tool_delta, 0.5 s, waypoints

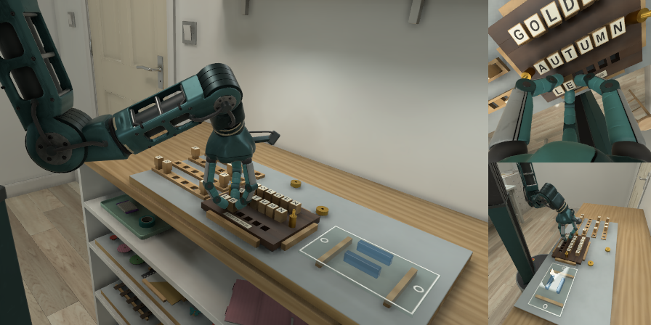R -2 337 631, 8 100 -4, -18 -3 -98, 21, tips 0 -21 152, 15 9 152, -15 9 153. Base. Camera 402, 2 37 93, 100 -6 0

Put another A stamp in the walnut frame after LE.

R500500500500500500508t500498500i504502500m496502500 B500500500
